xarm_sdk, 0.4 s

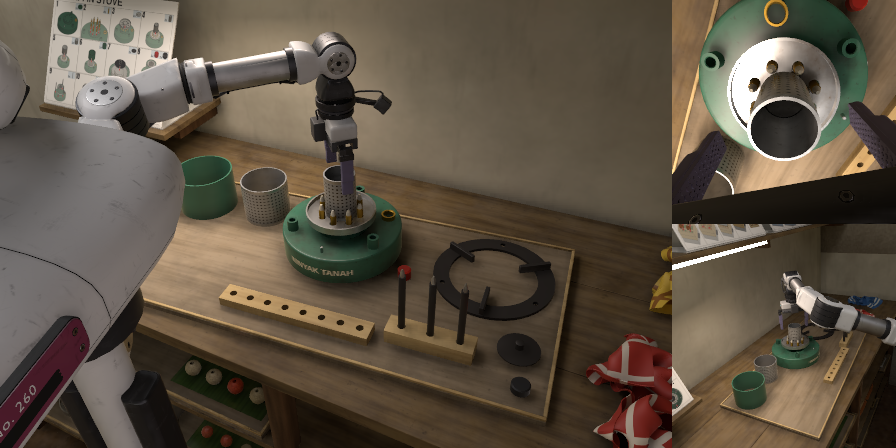R 760 -197 193, -1 1 -100, -88 -47 0, 110. Base. Camera -163 -446 779, 77 22 -60, 23 -97 -5
arm.set_servo_cartesian([759.9, -196.6, 193.1, 179.8, 0.4, -61.9])
arm.set_gripper_position(849)
base.move(0.0, 0.0, 0.0)

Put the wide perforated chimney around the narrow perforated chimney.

arm.set_servo_cartesian([775.7, -162.0, 227.7, 179.8, 0.4, -62.0])
base.move(-0.1, 0.1, 0.0)
